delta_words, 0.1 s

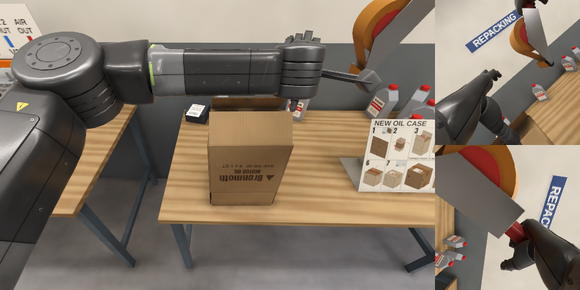R 517 68 566, 74 53 42, -48 -4 88, 11, tips 3 14 126, 20 41 65, 5 40 65, -10 34 62, -20 33 60. L 202 221 465, 22 81 55, -30 59 -75, 96, tips 15 36 106, 21 -130 107, 4 -130 108, -12 -131 105, -31 -124 84. Base. Head 0 43. Camera 1481, 0 69 72, 100 0 0

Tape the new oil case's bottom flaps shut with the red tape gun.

R left 1 up 1 near 1 tipleft 1 close 11t500507500i500502494m499502493r499502493l501503494 L near 1 close 1t500501500i500500500m500500500r500500500 B489537500 E499500
